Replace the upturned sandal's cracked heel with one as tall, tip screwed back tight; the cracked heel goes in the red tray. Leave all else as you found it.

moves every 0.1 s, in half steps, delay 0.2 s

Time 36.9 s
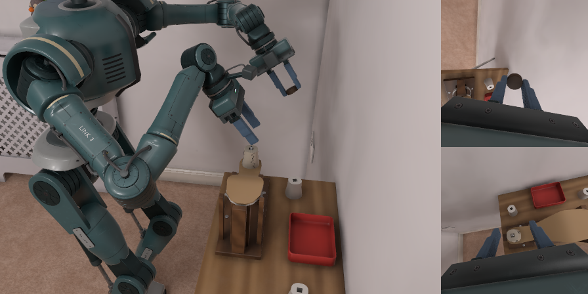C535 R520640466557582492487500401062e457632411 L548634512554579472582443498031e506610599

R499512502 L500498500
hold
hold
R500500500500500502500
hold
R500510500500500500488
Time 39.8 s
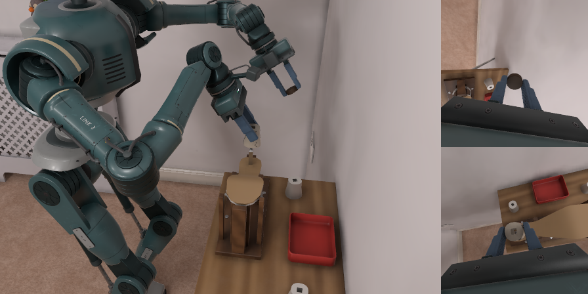C535 R521639467554584493487500401037e459621409 L548634512554579472582443498031e506610599

R571500391500464502500e462494468
R570500389500462500500
R571498391500462498500
R569502393501464496500
R565520400501466496500
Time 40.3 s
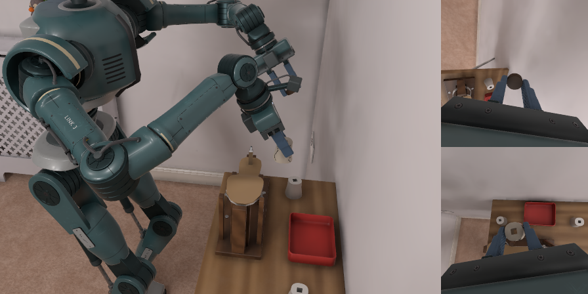C535 R538635443551586508516501401037e451617400 L548634512554579472582443498031e506610599

R554542415499472496500
R535568447499482496500
R517590475500490498500
R504604493
R502600500
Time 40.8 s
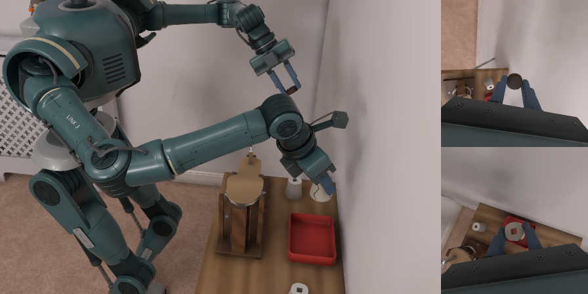C535 R553642420550584523541501409037e453617402 L548634512554579472582443498031e506610599

R499584502
R499560502
R498534500
R500514500
hold
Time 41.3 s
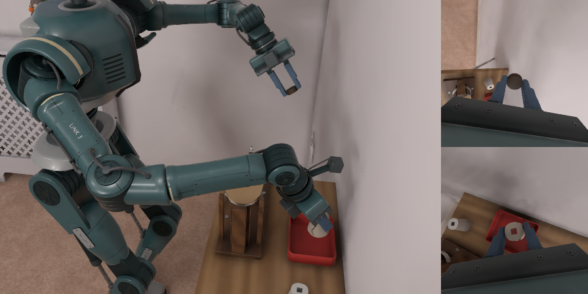C535 R554664419549584523542500409037e451627404 L548634512554579472582443498031e506610599

hold
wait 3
R500498502
hold
hold
hold
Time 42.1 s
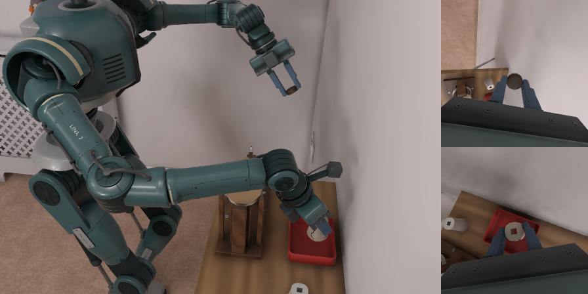C535 R554666419549584523542500409037e451627404 L548634512554579472582443498031e506610599

R498522500500498500500
R498544499
R500550498
R500538500500500498500
R500524500
R498514500498500500517
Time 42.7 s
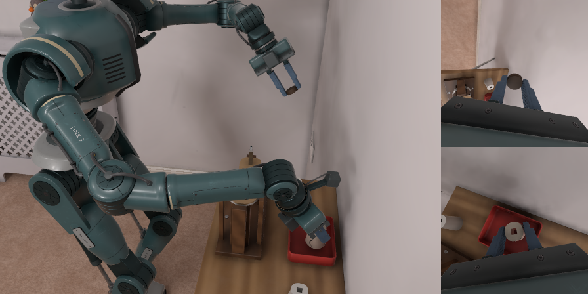C535 R553672419549584524543501410037e451630405 L548634512554579472582443498031e506610599

R500504498
R500502500500500500500
hold
hold
hold
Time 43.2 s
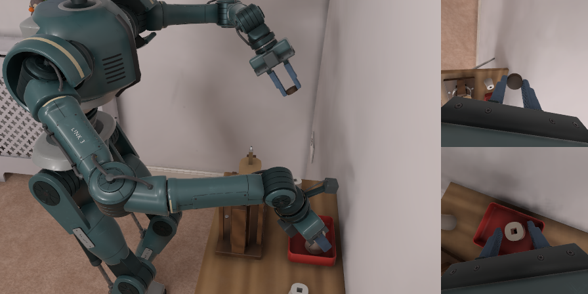C535 R553676419549584523543500410054e451631405 L548634512554579472582443498031e506610599

R500476500500500500508
R499450502
R499424521499504504500
R495426547498508511500
R493448584498514517500
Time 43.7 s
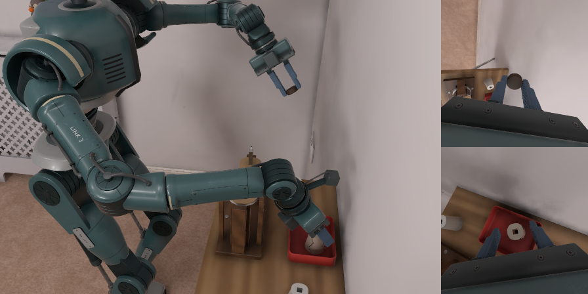C535 R553670419550584523543500410062e451629404 L548634512554579472582443498031e506610599

R489482611497520521500
R488502624495522522500
R486504624493524522500
R485506621493524522500
R487512612492522520500
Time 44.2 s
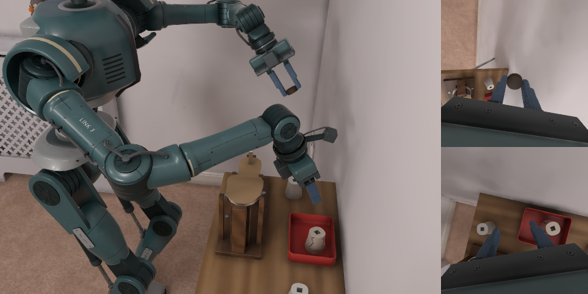C535 R551661441540591515530502405062e458624409 L548634512554579472582443498031e506610599

R492526578495516514500
R496534542497510507500
R497526515
hold
hold
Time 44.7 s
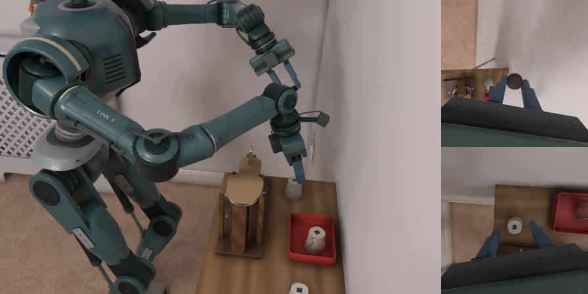C535 R547667465527596503514500401062e469624423 L548634512554579472582443498031e506610599

hold
R501522498500500500488
R501542498
R500552498
R501542498
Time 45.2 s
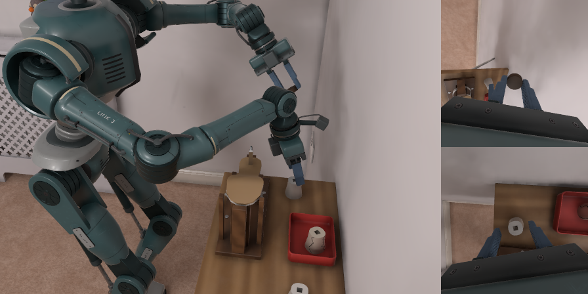C535 R547670465527596504514500401054e469626423 L548634512554579472582443498031e506610599

R500526498
R500508500
hold
R500500500500500500465
hold
hold
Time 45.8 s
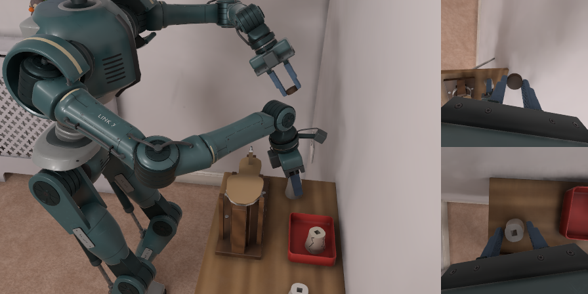C535 R547678465527596504514500401050e468629424 L548634512554579472582443498031e506610599

hold
hold
hold
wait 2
R500472500
R498440500500502500500
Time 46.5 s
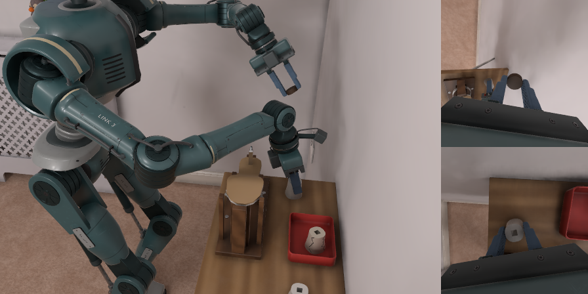C535 R547678465527596504514500401036e468629424 L548634512554579472582443498031e506610599

R492404502500504500500
R476384504500508502500
R448382508500516502500
R419394513500522502500
R401412515500528500500
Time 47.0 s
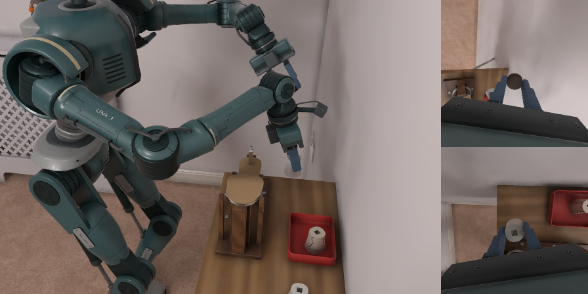C535 R544657465527596503509500400036e469622422 L548634512554579472582443498031e506610599

R399428516500530500500e479458462
R418464511500524502500e479452464
R446496507500516502500
R472508504
hold
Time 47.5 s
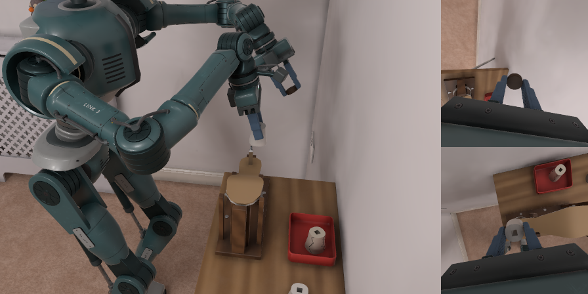C535 R522639468528596497488500401036e465612413 L548634512554579472582443498031e506610599

hold
hold
R500514500500502502500
R498526500499502502500
R498534500
R498534500
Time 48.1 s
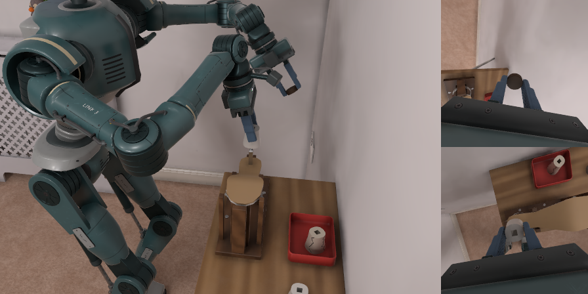C535 R519641468527596496485500401036e464612411 L548634512554579472582443498031e506610599

R500538500
R500538500
R500542500
R500540498
R500530500
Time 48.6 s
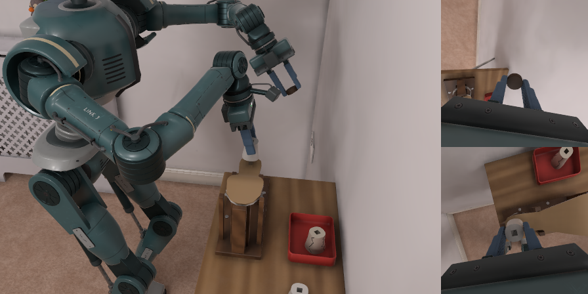C535 R519651468526596495485500401036e463616411 L548634512554579472582443498031e506610599

R500516500500500500518
hold
hold
hold
hold
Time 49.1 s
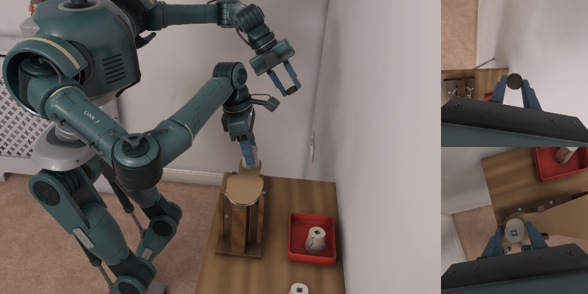C535 R519657468526596496485500401053e462619411 L548634512554579472582443498031e506610599

hold
R496474501500500500508 L487502478504500507500
R491446498500500498500 L469504456508500517500
R478422478499500494500 L448506428515500527500
R464416451497500488500 L435506408518500535500
R449432422497500480500 L426506396521500538500
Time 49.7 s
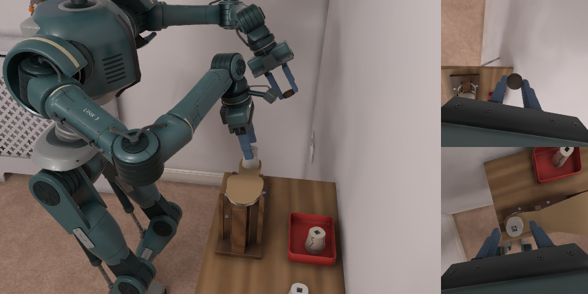C535 R518650468527596495485499401062e462617411 L544635506548584475586450496031e508609593

R437456400496500474500 L423504393524500540500
R432468387495500470500 L421504391524498540500
R432468387495498470500 L424506397521498538500
R435470390495498470500 L440522420516500531500
R439472397496500472500 L460536446509500522500
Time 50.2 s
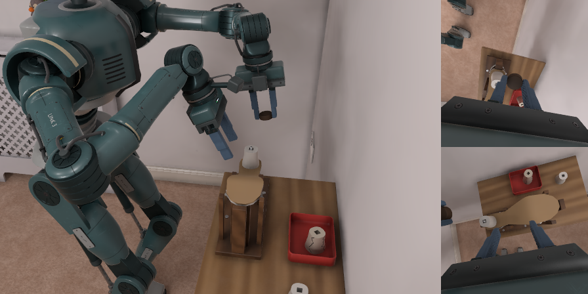C535 R504635444547588492485500401062e441612393 L526637478515599493598485490031e510604558

R452476417497502478500 L479548472505500511500
R466482442497500486500 L491546488
R483490471499500494500 L500530498500500500500
L502512501
hold
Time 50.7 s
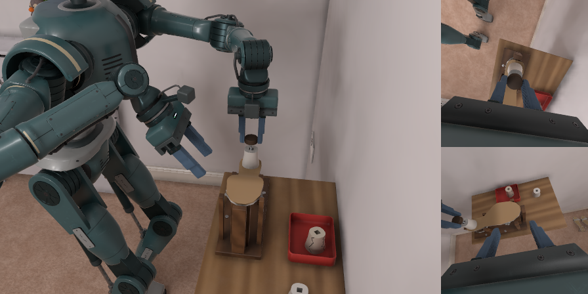C535 R492629423563577490485499401062e401606384 L518646468501600499599499489031e504607540

hold
hold
hold
R500502498
hold
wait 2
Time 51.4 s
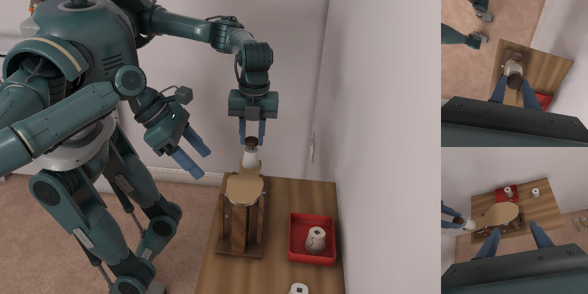C535 R492629422563577490485500401062e398605384 L518647468501600499599499490031e504607541

L500504498500500502500
L500510498
L500512498
R502500500 L500512500
L500510500
L500508500500508500500
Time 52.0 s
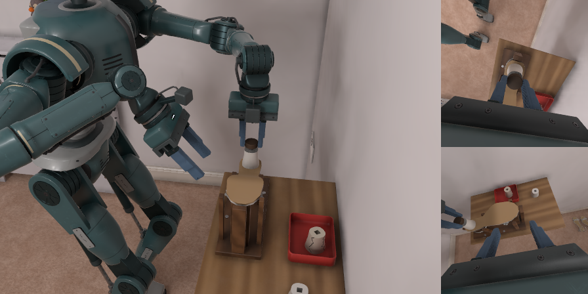C535 R492629422563577490485500401062e398605384 L518648468500600500599500490031e504608540

L500504500500548500500
L500502500500594500500
L500502500500618502500
L502502500500624502500
L502502500500624500500
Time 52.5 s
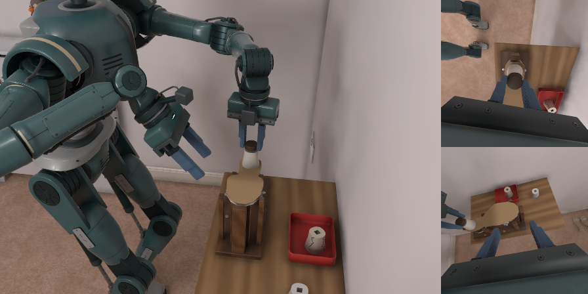C535 R492629422563577490485500401062e398605384 L518650468500600500591500458031e504608540

L500504500498622500500
L500504500498622500500
L501504498498622500500
L501504498500624500500
L501504498500624500500
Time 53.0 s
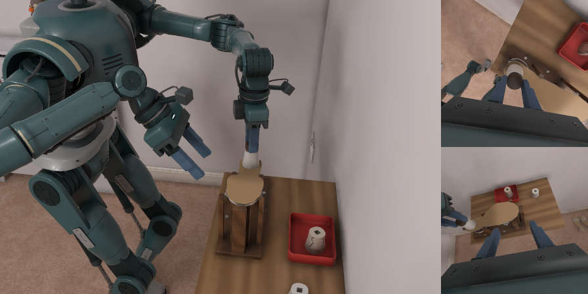C535 R492629422563577490485500401062e398605384 L518650468500600500504500400031e504606541

L501504496500624500500
L499504496498624500500
L499504494498624500500
L499504494498624500500
L499504494498624500500
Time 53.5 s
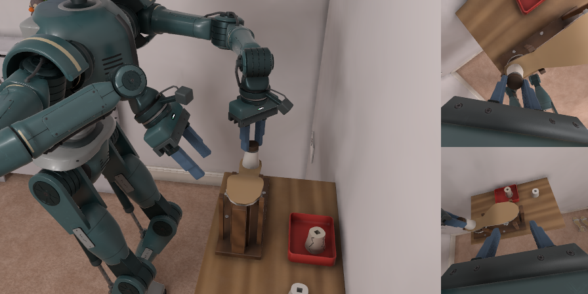C535 R492629423563577490485500401062e398605384 L519650468500600500413500451031e504605541

L499504494498624500500
L497504495499626502500
L497504495499624502500
L495504495499624502500
L495504495500624502500
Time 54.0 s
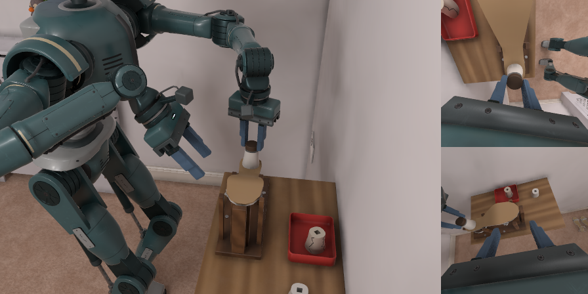C535 R492629422563577490485500401062e398605384 L519650468501600500417501556031e505603542

L495504495500624502500
L497504497500626502500
L497502497500624502500
L497502497500622502500
L498502499500624502500
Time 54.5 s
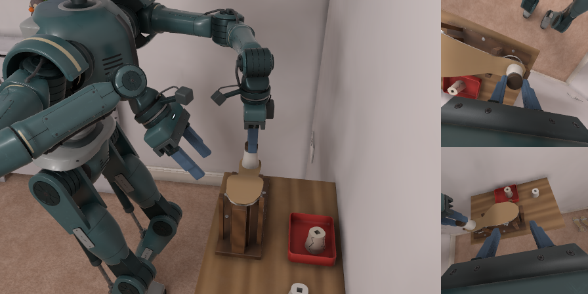C535 R492629422563577490485500401062e398605384 L519650468500600499513500599031e505603542

L498502499500616500500
L498502499500574500500
L498502500500532500500
L500502500
hold
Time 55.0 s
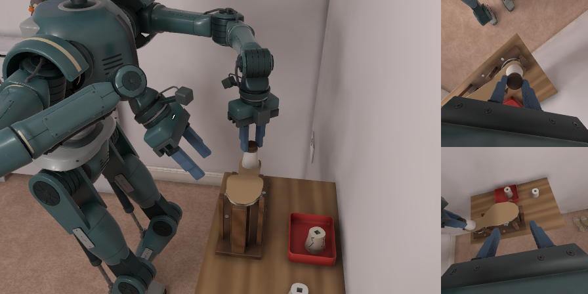C535 R492629422563577490485500401062e398605384 L519650468500600500587500549031e504602541

L500502500500498502510
L500502500500498502507
L500502500500492502500
L500500500500452500500
L500500500500406500500e502508501
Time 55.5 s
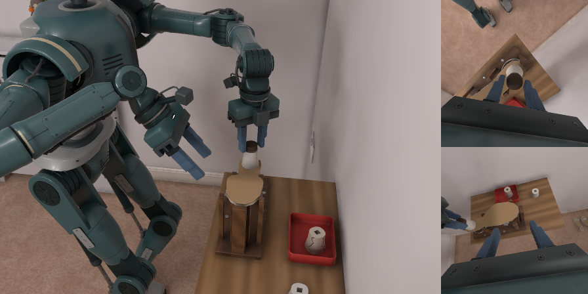C535 R492629422563577490485500401062e398605384 L518650468500600500590500544040e504602541

L500500500502382500500
L500500500502378500500
L500498500501376498500
L500498500500376498500
L500500500500376498500
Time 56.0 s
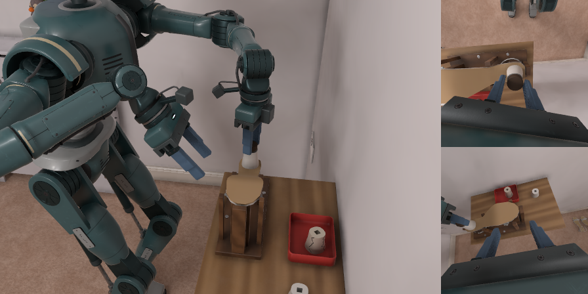C535 R492629422563577490485500401062e398605384 L518650468499600500534500594038e504603541

L500500500500374500500
L500500500502376500500
L500500500502374500500
L500500500502376500500e498508499
L500500500500378500500
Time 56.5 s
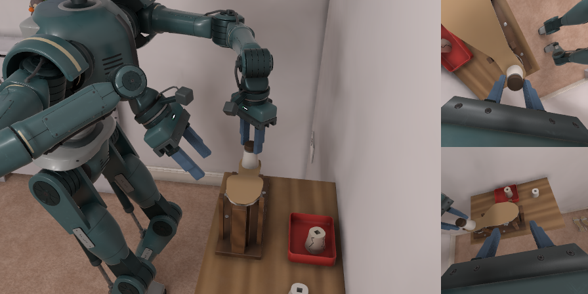C535 R492629422563577490485500401062e398605384 L518650468500600499431501573038e505603542

L500502500500378498500
L500500502501378498500
L500500502502376500500
L500500500500376500500
L500502500500376500500
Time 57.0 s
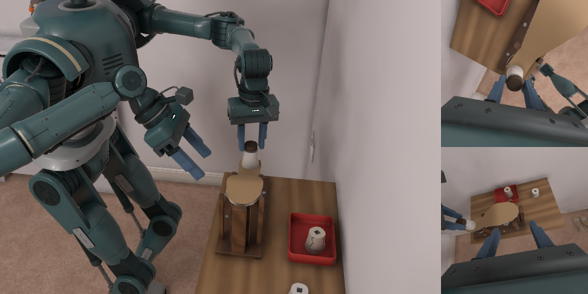C535 R492629422563577490485500401062e398605384 L518650468501600500404501472038e504605541

L498500500502374500500
L498500500502376500500e498512499
L498500500501376498500
L500500500501376498500
L500500500502378500500
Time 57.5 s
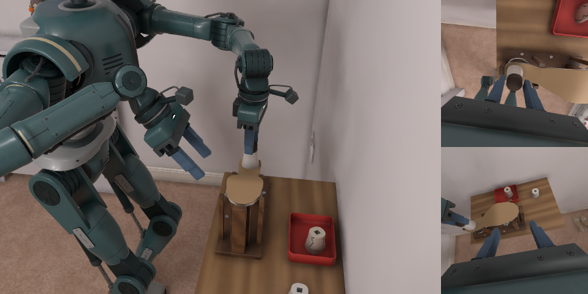C535 R492629422563577490485500401062e398605384 L518650468500600500482501402038e504606541

L500500500500376500500
L500500500500382500477
L500500502500426500500
L500500500500470500500
hold
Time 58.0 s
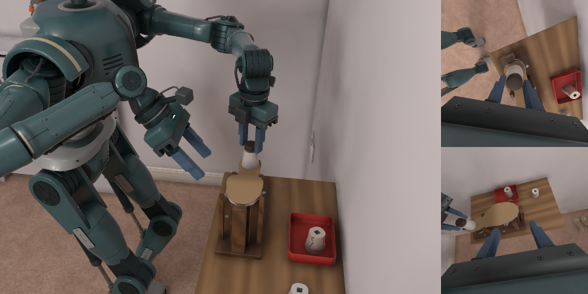C535 R492629422563577490485500401062e398605384 L518650468500600500579501438032e504607541

hold
hold
L500500500500550500500
L500500500500598500500
L502500500498622500500
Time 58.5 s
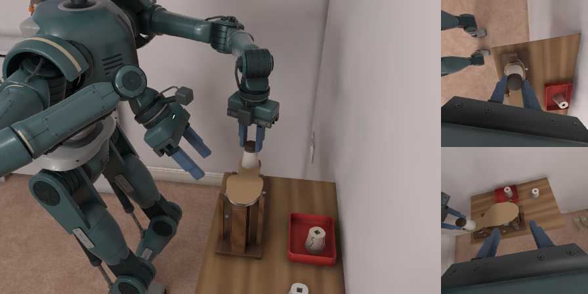C535 R492629422563577490485500401062e398605384 L518650468500600500586501450031e504608541

L502500500498624500500
L500500500498624500500
L500500500498624500500
L500500500498624500500
L500502500498624500500
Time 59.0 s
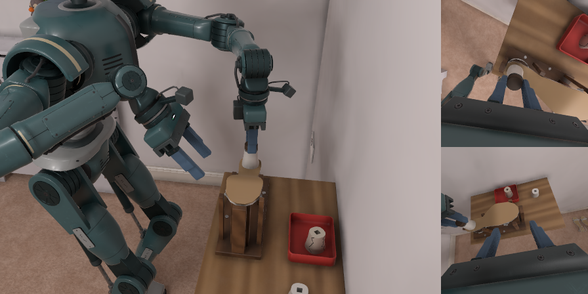C535 R492629422563577490485500401062e398605384 L518650468500600501494501400031e504606541

L500502498498622500500
L500502498499626502500
L500502498499624502500
L500502498499622502500
L500502498499622502500
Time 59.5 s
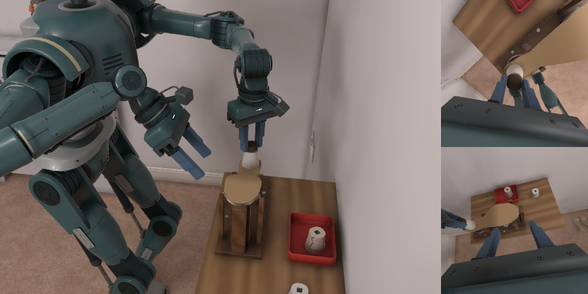C535 R492629422563577490485500401062e398605384 L518650468501600500408501461031e504604541

L500502498499624502500
L498502499499624502500
L498502499500624502500
L498502499500624502500
L498502499501622504500
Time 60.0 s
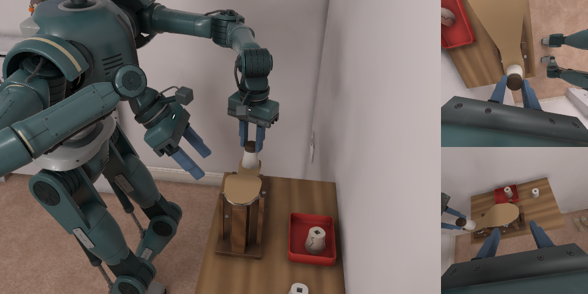C535 R492629422563577490485500401062e398605384 L519650468501600499423501564031e505604542

L498502500501624504500
L498502500500626502500
L498502500500624502500
L498502500500624502500
L500502500500624502500
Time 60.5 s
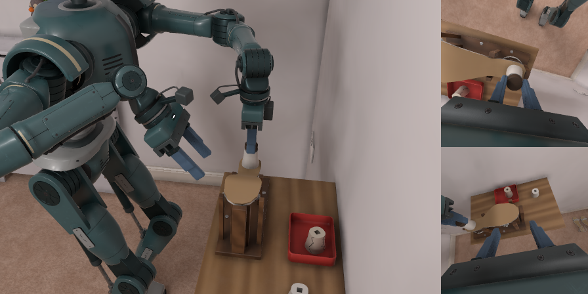C535 R492629422563577490485500401062e398605384 L518650468500600499523501597031e505603542

L500502500500616500510
L500502500500574500507
hold
L500498500500504500500
hold
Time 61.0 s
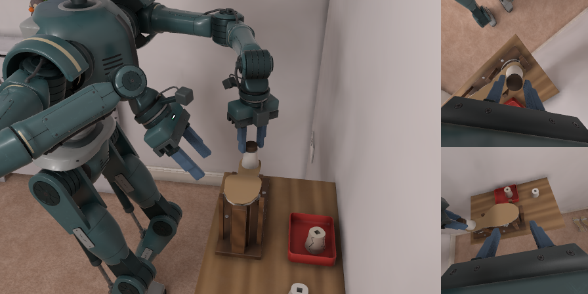C535 R492629422563577490485500401062e398605384 L518651468500600500589500545038e504602541

hold
hold
L500500500500450500500e502510501
L500500500500402500500
L500502500500380500500
L502500500501378498500
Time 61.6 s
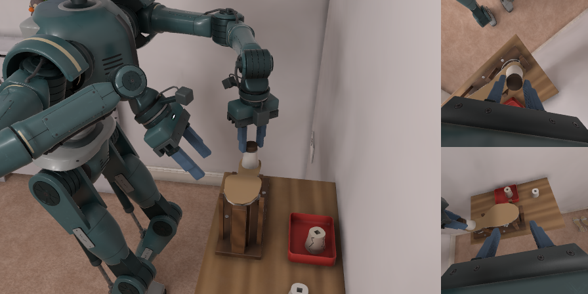C535 R492629422563577490485500401062e398605384 L518650468500600500584500555038e505603541

L500500500501376498500
L500498500502378500500
L500498500500376500500
L500500500500376500500
L500500500501376498500
